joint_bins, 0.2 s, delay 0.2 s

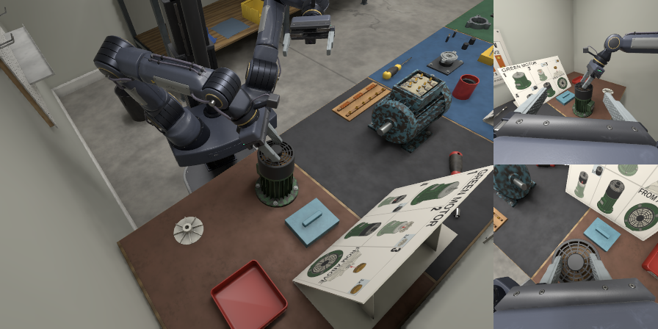R joints -18 24 17 79 -12 60 159, 511 16 193, 30 43 -85, 82 -57 0, 53. L joints -28 -43 -19 120 22 40 120, 329 218 317, 77 -62 -17, -64 -77 -9, 110. Torso joints 333. Base. Camera 976 -234 795, -59 21 -78, 43 90 -9

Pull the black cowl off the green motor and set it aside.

127 128 128 127 128 130 128 0 128 128 128 128 128 128 128 255 128 128 128 128
